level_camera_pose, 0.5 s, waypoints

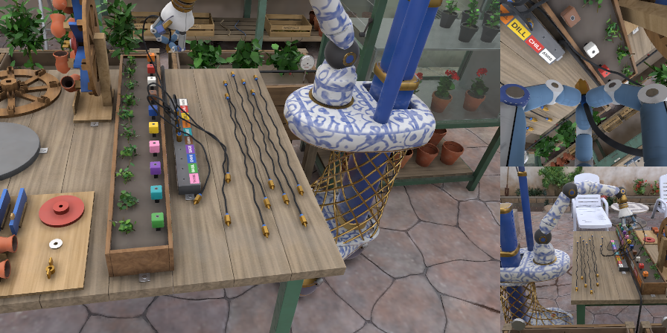R -191 540 1210, -30 90 31, -54 -43 73, 8, tips 0 -12 131, 10 6 130, -10 7 131. Base. Camera 805, 6 63 77, 100 -9 0
R452635553470590531446457573008t500500500i500500500m500500500 B500500500

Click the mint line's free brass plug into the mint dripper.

R452634552470590532445456571000t500504497i492497495m510495492
